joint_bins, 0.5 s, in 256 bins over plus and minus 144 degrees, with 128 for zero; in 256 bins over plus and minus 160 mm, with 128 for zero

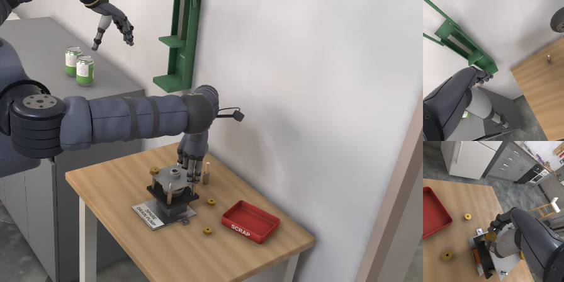R joints 89 17 -110 64 103 -108 -173, 536 -178 131, -1 1 -100, -77 -63 0, 17, tips 17 31 124, 24 63 125, 6 62 125, -10 43 56, -22 41 51. L joints 101 51 -69 122 76 -98 67, 479 181 403, 0 0 -100, -100 0 0, 96, tips 15 12 123, 21 -106 124, 4 -106 125, -13 -107 122, -28 -104 102. Torso joints 787. Camera -303 -1082 958, 61 62 -50, 76 -64 12

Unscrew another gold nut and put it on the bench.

125 131 132 121 138 130 149 59 129 111 133 130 138 130 128 137 131 128 128 128 128 128 128 128 128 128 128 128 128 128 255 128 128 128 128 128 128 128 128 128 128 128 128 128 128 128 129
